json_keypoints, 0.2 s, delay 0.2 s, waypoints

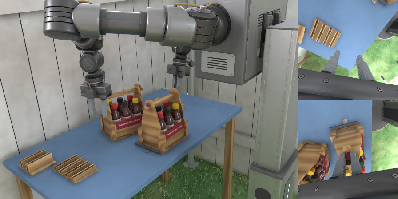R 422 -111 240, 0 25 -97, -100 0 0, 13. L 450 360 281, -1 0 -100, -95 -30 1, 42. Base. Camera -391 1002 741, 62 -69 -37, -76 -65 -5
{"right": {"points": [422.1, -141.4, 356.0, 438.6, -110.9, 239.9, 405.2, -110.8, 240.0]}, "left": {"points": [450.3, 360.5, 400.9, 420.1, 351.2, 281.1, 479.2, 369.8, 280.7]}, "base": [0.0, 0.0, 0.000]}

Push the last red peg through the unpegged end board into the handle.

{"right": {"points": [422.2, -142.1, 355.5, 445.0, -111.4, 239.4, 398.6, -111.0, 239.7]}, "left": {"points": [449.8, 360.2, 401.2, 419.6, 350.8, 281.4, 478.8, 369.4, 281.1]}}
